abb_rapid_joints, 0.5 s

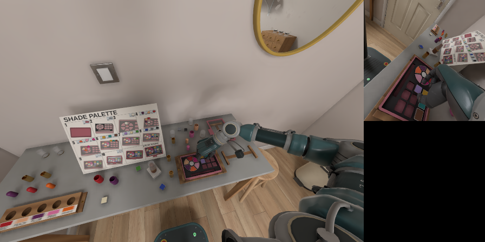R joints 53 73 -77 112 106 -52 -66, 390 -192 51, 1 2 -100, 0 100 2, 16, tips 15 25 124, 15 68 126, 6 43 74, -10 40 66, -21 39 59. Torso joints 708. Base. Camera 131 -22 631, 68 -15 -72, -22 -98 0
MoveAbsJ [53.2,72.6,-76.7,112.4,106.4,-52.3,-65.8], vmax, fine, tool0;
g_MoveTo 15.9;
Set_thumb [14.9,24.9,124.0];
Set_index [15.3,68.2,125.8];
Set_middle [6.4,43.4,74.0];
Set_ring [-10.2,40.1,65.6];
Set_little [-21.1,39.0,59.4];
Set_torso [708.3];
Set_base [0.0,0.0,0.0];

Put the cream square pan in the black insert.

MoveAbsJ [53.3,71.2,-78.0,126.4,92.9,-48.5,-45.8], vmax, fine, tool0;
g_MoveTo 20.6;
Set_thumb [14.9,21.8,124.0];
Set_index [15.3,71.2,124.8];
Set_middle [6.4,43.5,73.8];
Set_ring [-10.3,39.9,65.6];
Set_little [-20.7,39.1,59.5];
Set_base [-0.1,-0.1,0.0];
